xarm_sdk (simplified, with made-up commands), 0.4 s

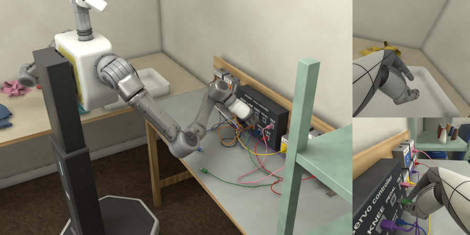R 642 -451 957, 61 -10 -79, -16 -99 0, 1, tips 17 38 134, 18 61 135, 7 49 68, -11 46 60. L 381 421 981, 83 -22 -51, -26 -97 0, 13, tips 15 -30 134, 16 -71 135, 7 -47 80, -11 -43 71. Base. Camera -466 -1555 1916, 45 73 -52, 84 -54 -4
right.set_servo_cartesian([642.5, -450.8, 957.0, 179.9, -38.2, -9.2])
right.set_gripper_position(6)
right.move_thumb(16.5, 37.8, 133.5)
right.move_index(17.6, 60.9, 135.2)
right.move_middle(7.1, 48.6, 67.8)
right.move_ring(-10.8, 46.2, 60.1)
left.set_servo_cartesian([380.9, 420.7, 980.9, -179.9, -59.6, -15.1])
left.set_gripper_position(104)
left.move_thumb(15.2, -30.1, 133.9)
left.move_index(16.4, -71.2, 135.3)
left.move_middle(7.0, -46.9, 79.7)
left.move_ring(-11.1, -43.4, 71.4)
base.move(0.0, 0.0, 0.0)

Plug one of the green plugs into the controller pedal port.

right.set_servo_cartesian([650.2, -454.1, 957.0, 178.5, -37.9, -10.1])
right.set_gripper_position(0)
right.move_thumb(20.3, 73.6, 115.9)
right.move_index(24.3, 26.6, 115.6)
right.move_middle(7.1, 48.1, 68.1)
right.move_ring(-10.7, 46.1, 60.3)
left.set_servo_cartesian([381.0, 420.8, 980.8, -179.9, -59.7, -15.0])
left.set_gripper_position(106)
left.move_thumb(15.5, -30.0, 133.9)
left.move_index(16.7, -70.6, 135.1)
left.move_middle(6.2, -47.1, 79.8)
left.move_ring(-11.1, -43.1, 70.8)
